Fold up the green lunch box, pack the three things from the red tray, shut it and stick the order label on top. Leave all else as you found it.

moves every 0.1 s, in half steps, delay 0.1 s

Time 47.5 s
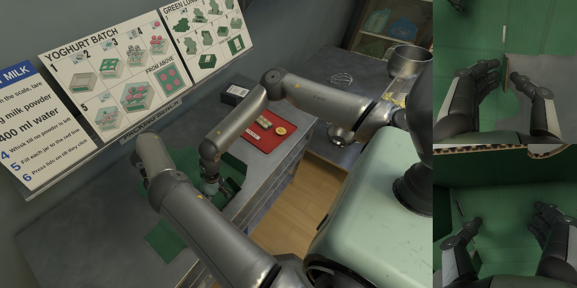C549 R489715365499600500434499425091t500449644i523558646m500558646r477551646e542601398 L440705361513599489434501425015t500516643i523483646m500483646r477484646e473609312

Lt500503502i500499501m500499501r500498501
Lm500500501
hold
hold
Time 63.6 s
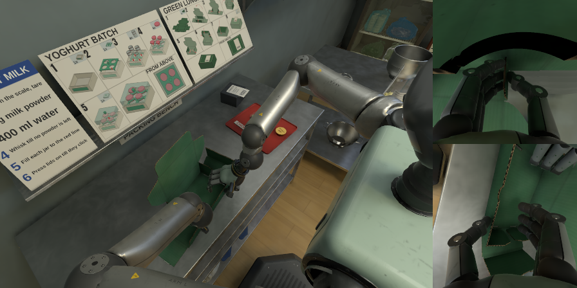C549 R496697365453588506413453512047t500467645i523531646m500532646r477531646e569603418 L456709346455580540434501425000t500510645i523492647m500495647r477497645e448607268

R518484497500498500500
R522478505i500501500r500501500
R532462528
R543448547
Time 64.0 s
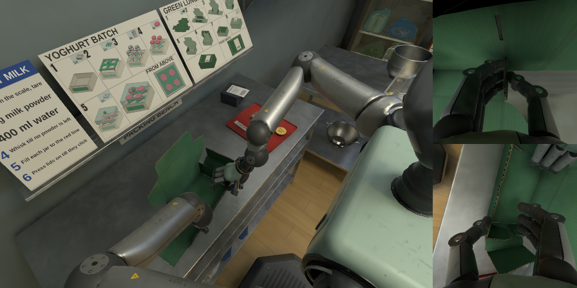C549 R501693366453588506413453511045t500468645i523531646m500531646r477531646e572601420 L456709346455580540434501425000t500510645i523492647m500495647r477497645e448607268

R548446557e588462526
R548454561
R546466565
R549476571
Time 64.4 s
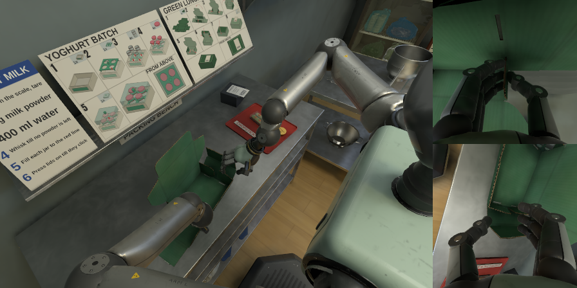C549 R512681382453588506413453511045t500468645i523531646m500531646r477531646e597593427 L456709346455580540434501425000t500510645i523492647m500495647r477497645e448607268

R549488573 Lm500504498r500508496
R549496573e600508498
R549502571e592510492
R546514567e581516489
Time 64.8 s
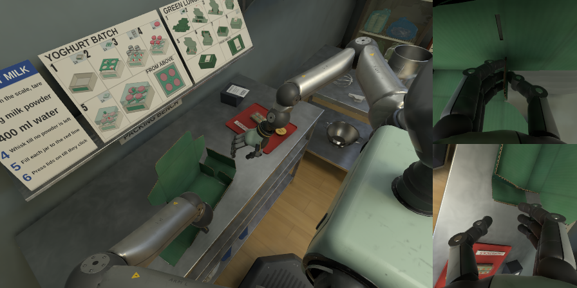C549 R522680398453588505413453511045t500468645i523531646m500531646r477531646e620595426 L456709346455580540434501425000t500510645i523492647m500494647r477497645e448607268

R544538563e567522488
R535546550
R518526527
hold
